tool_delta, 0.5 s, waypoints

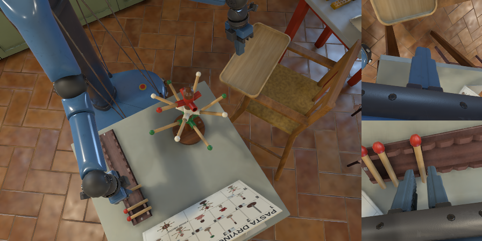R -221 992 144, 16 98 8, -46 1 89, 20. L 201 881 641, 19 95 -23, 58 -30 -76, 0. Base. Camera 1859, -3 93 38, 100 3 0

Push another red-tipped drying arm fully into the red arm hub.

R509498539499500500500 L500500500 B500500500
